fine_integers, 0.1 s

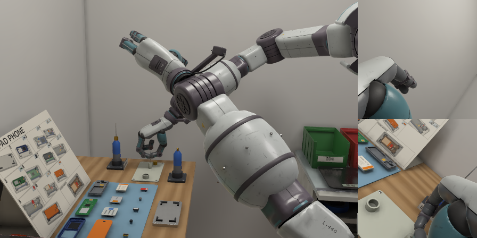R 758 -355 44, 10 4 -99, 93 34 11, 0, tips 24 47 132, 28 64 135, 9 54 82. L 633 106 516, 16 -99 0, -89 -14 -43, 119, tips 21 14 152, 30 -130 154, 6 -130 154. Base. Camera 423 1155 630, 14 -95 -27, -99 -15 2
75790,-35514,4445,17666,25206,1398,0,2387,4697,13243,2794,6424,13478,856,5368,8221,63293,10609,51569,11096,-14755,16363,11900,2136,1350,15194,2993,-12956,15361,577,-13007,15449,0,0,0

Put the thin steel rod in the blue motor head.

75786,-35515,4594,17665,25207,1395,41,2500,5274,13010,2888,5868,13188,854,5378,7947,63284,10603,51591,11096,-14755,16364,11900,2134,1348,15195,2993,-12955,15362,577,-13005,15450,10,0,2
